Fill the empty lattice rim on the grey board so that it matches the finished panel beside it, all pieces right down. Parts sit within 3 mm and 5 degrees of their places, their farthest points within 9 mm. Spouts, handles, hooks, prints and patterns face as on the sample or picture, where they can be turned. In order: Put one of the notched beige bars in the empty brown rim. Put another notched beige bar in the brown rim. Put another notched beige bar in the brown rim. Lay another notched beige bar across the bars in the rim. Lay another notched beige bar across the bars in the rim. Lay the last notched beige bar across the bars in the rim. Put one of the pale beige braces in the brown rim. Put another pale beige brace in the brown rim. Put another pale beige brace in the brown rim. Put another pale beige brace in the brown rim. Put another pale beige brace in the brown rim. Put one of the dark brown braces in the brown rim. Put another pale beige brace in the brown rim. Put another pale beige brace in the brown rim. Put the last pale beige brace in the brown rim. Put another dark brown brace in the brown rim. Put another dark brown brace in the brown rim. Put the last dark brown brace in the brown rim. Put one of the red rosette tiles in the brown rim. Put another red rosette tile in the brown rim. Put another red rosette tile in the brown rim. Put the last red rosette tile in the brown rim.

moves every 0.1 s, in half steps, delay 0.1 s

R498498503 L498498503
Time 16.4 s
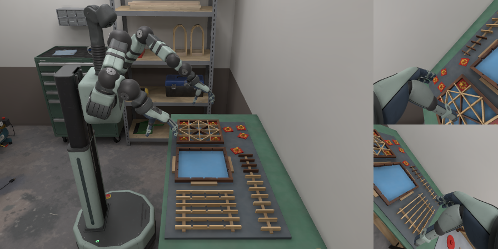C529 R478624459500600500600500509080t513490603i518589604m503590605r489590602e437555509 L524645575500600500400500492081t513510603i518411604m503411605r489410602e447567610

hold
Ri501500500r500491501
Rm501500500r500464495
Ri502500500m502500500r502447473
Rr502457456
Rr502481464
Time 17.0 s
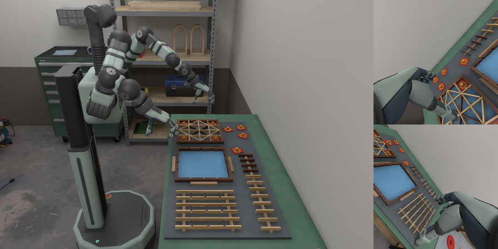C529 R478624460500600500600500509080t513490603i519589604m505590605r490543587e437555510 L524645575500600500400500492081t513510603i518411604m503411605r489410602e447567610

Rr501496482
Rr500499494
Ri500499501r500500495
Rt500503501i500494501m500496500 L493500509
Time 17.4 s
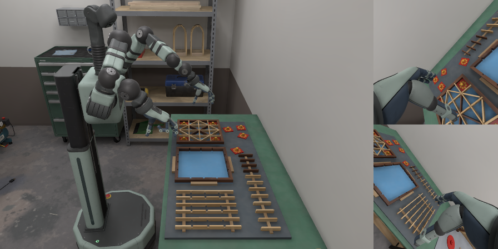C529 R478624460500600500600500509080t513489603i520589604m505590605r492533559e437555510 L524645575500600500400500492081t513510603i518411604m503411605r489410602e447567610

Rt500507501i500490501m500493500r500501498 L487500523
Rt500510501i500489500m500490500 L478498547
Rt500511500m500489500 L467498571
Rt500511500i500494499m500489500 L459498587
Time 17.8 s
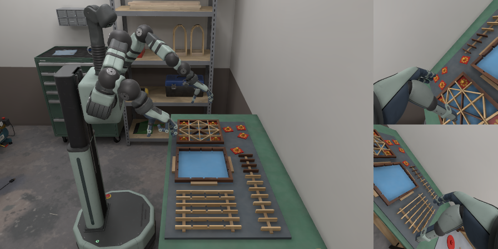C529 R478624459500600500600500509071t513496605i520578606m505583605r491534556e437555510 L522645579500600500400500492081t513510603i518411604m503411605r489410602e445565614

Rt500511500i500493500m500489500 L455498595
Rt500511500i500490500m500489500 L454498596
Rt500511500i500489500m500489500 L454498596
Rt500511500i500489500m500489500 L456498593
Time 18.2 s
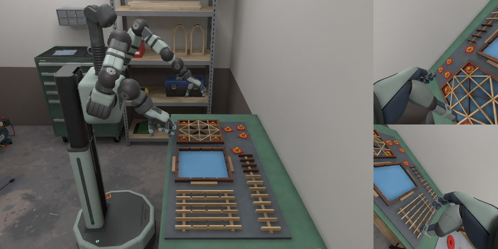C529 R478624460500600500600500509046t513509605i520569605m505569605r491534556e437555509 L513645598500600500400500492081t513510603i518411604m503411605r489410602e438561630

Rt500510500i500489500m500489500 L459498587
Rt500509500i500495500m500495500 L466498568
Rt500503500i500496500m500496500 L475500547
Rt500499500m500499500 L485500529
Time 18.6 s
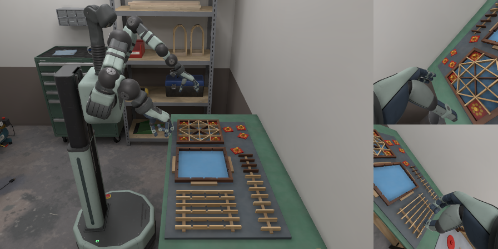C529 R478624460500600500600500509022t513522605i520556606m505556605r491534556e437555509 L504645616500600499400500492081t513510603i518411604m503411605r489410602e428560644

R498500499t500506498i500495499m500495499r500500499 L491498518
Rt500501500i500499500m500499500r500500499 L495498509
Rt500504499i500498499m500498499
Rt500499500i500501500m500501500r500500501
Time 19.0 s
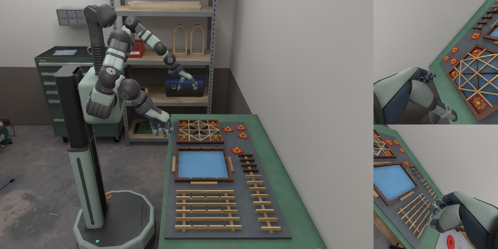C529 R478624460500600500600500509015t513525604i520553605m505553605r491534555e437555509 L502645621500600500400500492081t513510603i518411604m503411605r489410602e426560648

Rr500500501
Rt500499501 L497498500
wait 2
R496498502 L496498502
hold
L496498502
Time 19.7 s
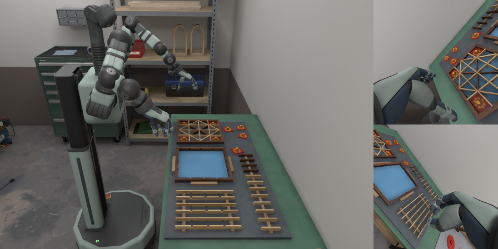C529 R478624460500600500600500509016t513525605i520554605m505554605r491534556e437555509 L502645621500600500400500492081t513510603i518411604m503411605r489410602e425560648

R497498500
hold
R497498500 B500500501
B498497506
B494493515
B490487525
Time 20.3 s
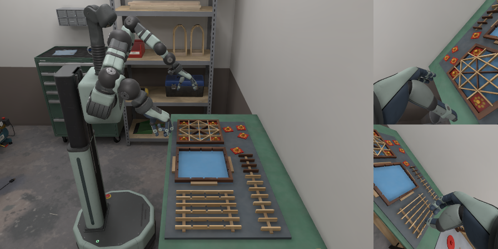C529 R478624460500600500600500509016t513525605i520554605m505554605r491534556e437555509 L502645621500600500400500491081t513510603i518411604m503411605r489410602e424560648

B487482535
B484477544
B481473553
B478469560
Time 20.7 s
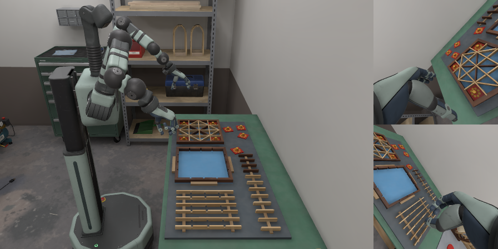C529 R483624462500600500598500519016t513525605i520554605m505554605r491534556e437555507 L491645625500600500402500481081t513510603i518411604m503411605r489410602e411560644

B476466567
B475463572
B473460577
B472459579
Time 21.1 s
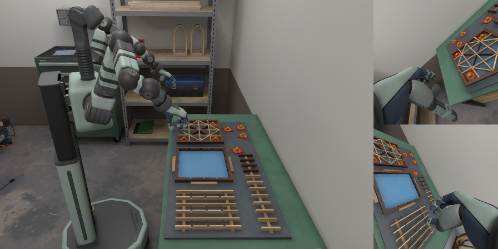C529 R493624468500600500593500538016t513525605i520554605m505554605r491534556e440555503 L469645629500600500407500463081t513510603i518411604m503411605r489410602e388560632

B472458582
B472457582
B472458580
B472459579
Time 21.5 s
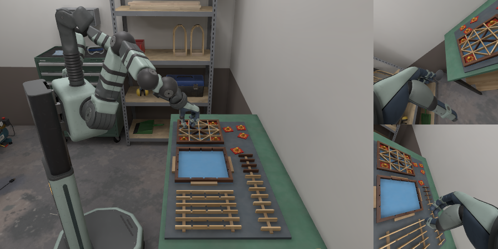C529 R504624477500600500581500559016t513525605i520554605m505554605r491534556e443555498 L441645627500600500419500442081t513510603i518411604m503411605r489410602e362560611

B474461577
B476464571
B477467565
B478470559
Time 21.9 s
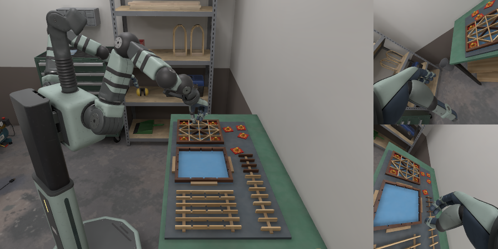C529 R512624487500600500566500575016t513525605i520554605m505554605r491534556e448555495 L417645620500600500434500425081t513510603i518411604m503411605r489410602e343560586

B481474551
B485478542
B488483533
B491489523
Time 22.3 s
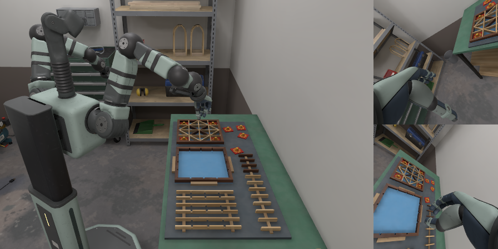C529 R516624496500600500553500585016t513525605i520554605m505554605r491534556e451555493 L401645611500600500447500415081t513510603i518411604m503411605r489410602e333560567

B495493514
hold
hold
hold
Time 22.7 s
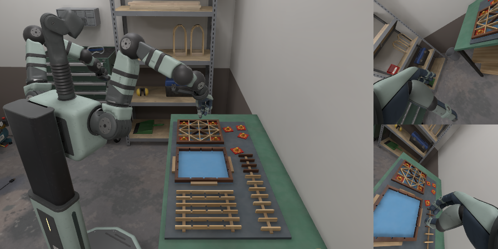C529 R517624498500600500549500587016t513525605i520554605m505554605r491534556e452555493 L397645609500600500451500413081t513510603i518411604m503411605r489410602e331560561

hold
hold
hold
R501502496
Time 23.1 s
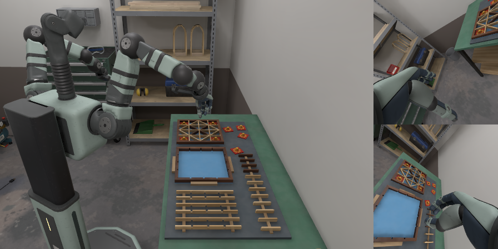C529 R517624498500600500549500587016t513525605i520554605m505554605r491534556e452555493 L397645609500600500451500413081t513510603i518411604m503411605r489410602e331560561

R503510490500496500500
R510522478497492500500
R516536464497488500500
R520552452497482500500
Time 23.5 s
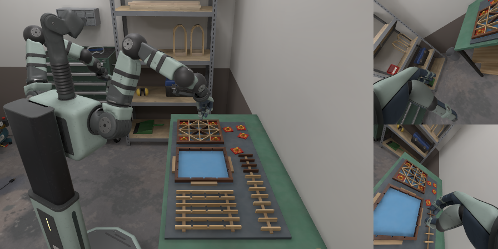C529 R518626496500600499546501589016t513525605i520554605m505554605r491534556e456555491 L397645609500600500451500413081t513510603i518411604m503411605r489410602e331560561

R521568442497478500500
R518578435496476502500e577528449
R514586432497474500500e576536443
R504594431500474500500e576546440
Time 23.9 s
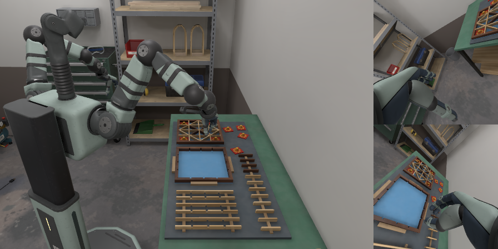C529 R523642483499600497530504595016t513525605i520554605m505554605r491534556e474562479 L397645609500600500451500413081t513510603i518411604m503411605r489410602e331560561

R495596432500474500500e572552442
R489592437502474501500e562554445
R484586446503476500500e554556448
R479578455503480500500e542552457
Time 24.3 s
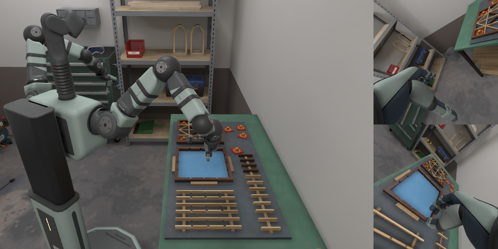C529 R523663469499600498511502599016t513525605i520554605m505554605r491534556e488573466 L397645609500600500451500413081t513510603i518411604m503411605r489410602e331560561

R480562464503484500500e530542465
R482542475501488498500
R487524484501492498500
hold
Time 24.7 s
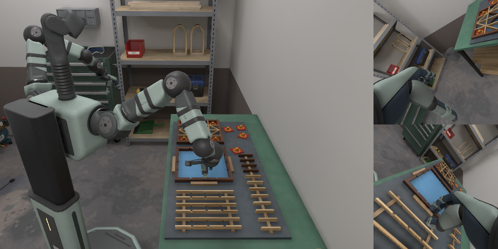C529 R520675463500600500500500600016t513525605i520554605m505554605r491534556e493581461 L397645609500600500451500413081t513510603i518411604m503411605r489410602e331560561

hold
R497498500
hold
hold
hold
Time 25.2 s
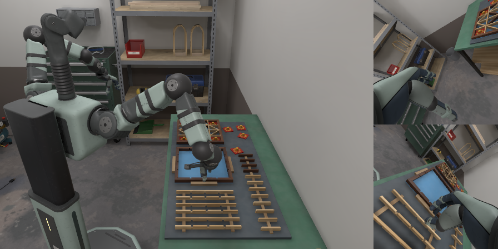C529 R519676462500600500499500600016t513525605i520554605m505554605r491534556e493581461 L397645609500600500451500413081t513510603i518411604m503411605r489410602e331560561

R495514496
R495534493
R493558489
R493572487
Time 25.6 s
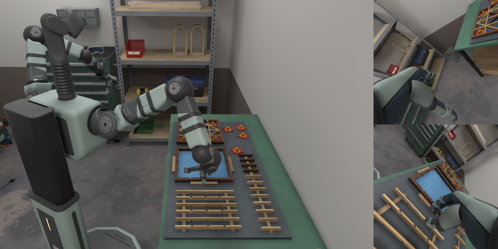C529 R519681462500600500499500600016t513525605i520554605m505554605r491534556e495583460 L397645609500600500451500413081t513510603i518411604m503411605r489410602e331560561

R493562489501502498500
R495542493
R496524499
R496512499
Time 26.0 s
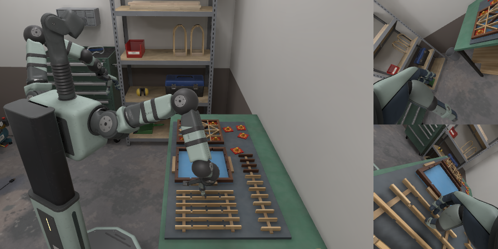C529 R518693460500600501500499600016t513525605i520554605m505554605r491534556e499592455 L397645609500600500451500413081t513510603i518411604m503411605r489410602e331560561

R497504500
hold
hold
hold
hold
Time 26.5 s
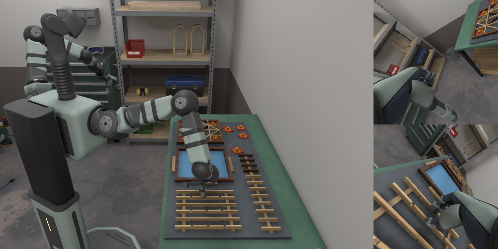C529 R518695460500600500500500600016t513525605i520554605m505554605r491534556e499593455 L397645609500600500451500413081t513510603i518411604m503411605r489410602e331560561

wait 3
R498508499500498500500
R497516498
R497520498
R498518499t500502499i500499500m500499500
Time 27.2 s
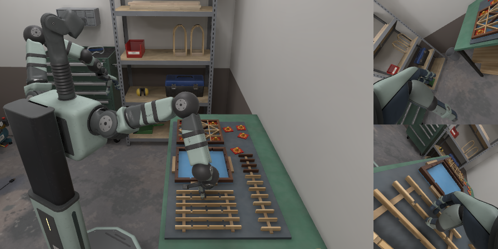C529 R518697460500600500499500600016t513525605i520554605m505554605r491534556e500595454 L397645609500600500451500413081t513510603i518411604m503411605r489410602e331560561

R497514500t500504499
R496510499t501508498i500497499m500497499r500500498
Rt500499500i500501500m500501500r500500499
Rt500503499i500498499m500498499
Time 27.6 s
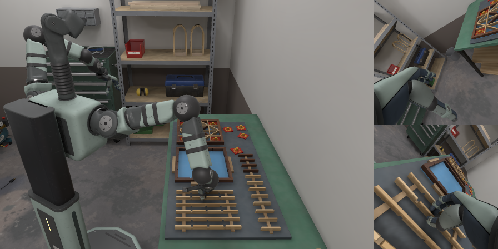C529 R518700460500600500499500600009t513530603i520552605m505552604r491534555e500597453 L397645609500600500451500413081t513510603i518411604m503411605r489410602e331560561

Rt500505498i500497499m500497499r500500498
Rt501510497i499495499m500495498
Rt500498501i500501501m500500501r500500501
Rt499493502i500503501m500498501
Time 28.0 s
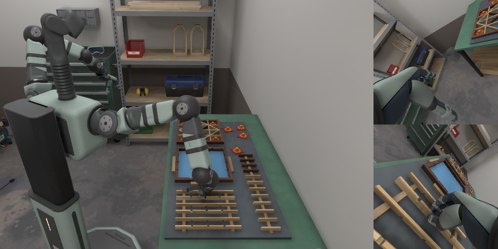C529 R518700460500600500499500600004t513532603i519550604m505550604r492534553e500597453 L397645609500600500451500413081t513510603i518411604m503411605r489410602e331560561

Rt500498501i500502501m500501501
Rt501507498i500497499m500497499r500500499
Rt501513496i499494498m500496498r500500497
Rt500499501i500499501m500498501r500500501
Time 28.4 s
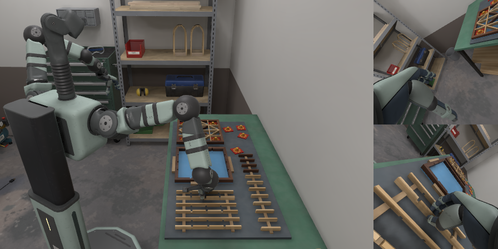C529 R518700460500600500499500600003t513533603i519549604m505549604r491534554e500597453 L397645609500600500451500413081t513510603i518411604m503411605r489410602e331560561

Rt499496501i501503501m500502501
Rt500501500i500501500m500499500r500500501
Rt501510497i499495498m500495498r500500498
Rt501513496i499493498m500493497
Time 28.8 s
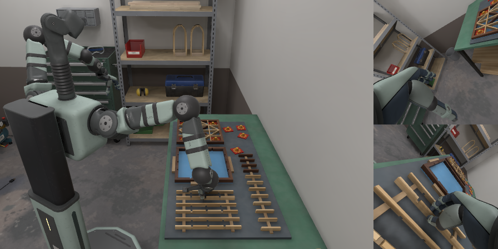C529 R518700460500600500499500600006t513531604i520550605m505549605r491534555e500597453 L397645609500600500451500413081t513510603i518411604m503411605r489410602e331560561

R498496499r500500498
R498488499i500496499r500500498
R499478502r500500498
R497472500t501511496m499494498r500500498
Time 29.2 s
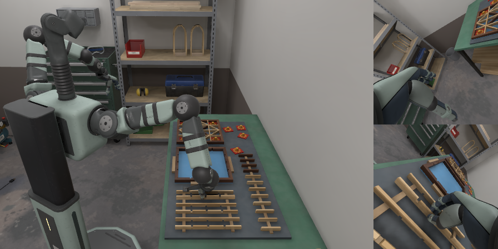C529 R518699460500600500499500600002t513533603i520548604m506547605r492534552e500597453 L397645609500600500451500413081t513510603i518411604m503411605r489410602e331560561

R499468502500502500500r500500498
R503460515500512500500
R508456529500522500500i499495498r500501498
R509468543500532500500
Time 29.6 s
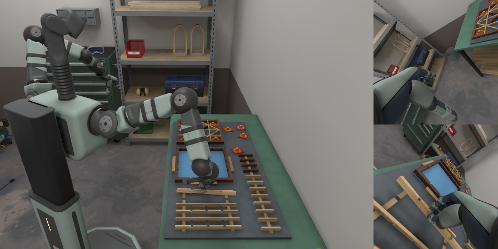C529 R519691462500600500505500600001t513533603i520548605m505547605r492534550e499591456 L397645609500600500451500413081t513510603i518411604m503411605r489410602e331560561

R511484550501538498500
R513496551500538497500r500501498
R514498552500538497500
R514498552501540498500
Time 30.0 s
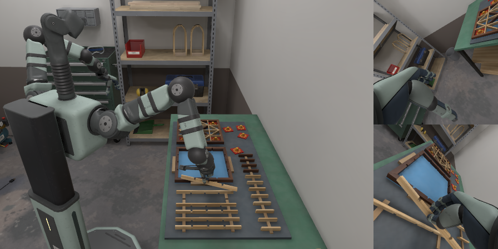C529 R522689473501600500531500595001t513533603i520548604m505547605r491535548e496584462 L397645609500600500451500413081t513510603i518411604m503411605r489410602e331560561

R513498551501538498500
R513498551500538497500e489480530
R513498551500538497500
R514496552501540498500
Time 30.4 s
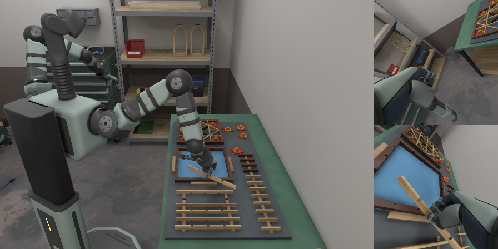C529 R525689484502600500557499582001t513533604i520548604m505547605r491536547e494580469 L397645609500600500451500413081t513510603i518411604m503411605r489410602e331560561

R514498552501540498500
R514498552501538498500
R513496554500540497500
R513496554498540499500
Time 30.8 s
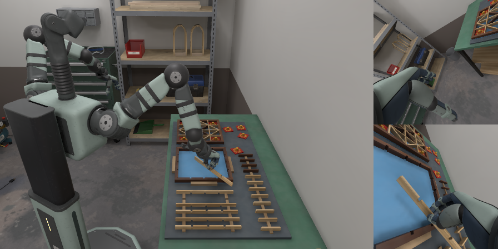C529 R529689495503600500578498562001t513533604i520548604m505547605r491536547e491577479 L397645609500600500451500413081t513510603i518411604m503411605r489410602e331560561

R513496554500540500500
R514498552501540498500
R514498552501540498500
R514496552501540498500
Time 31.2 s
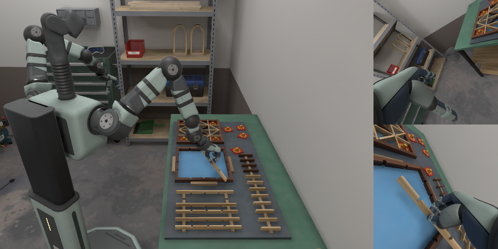C529 R532689507503600498593497537001t513533604i520548604m505547605r491536547e485576496 L397645609500600500451500413081t513510603i518411604m503411605r489410602e331560561

R513498551501540498500
R514500547501536498500
R512502543501534498500
R509506530500526497500
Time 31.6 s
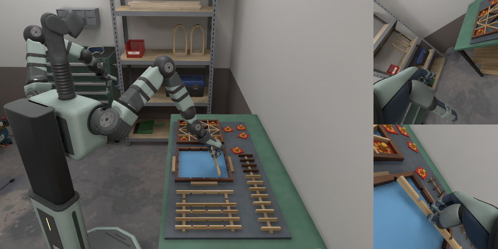C529 R535689518504600498599496511001t513533604i520548604m505547605r491536547e478579511 L397645609500600500451500413081t513510603i518411604m503411605r489410602e331560561

R503510518498516499500
R502510507500508500500
R500508503
hold
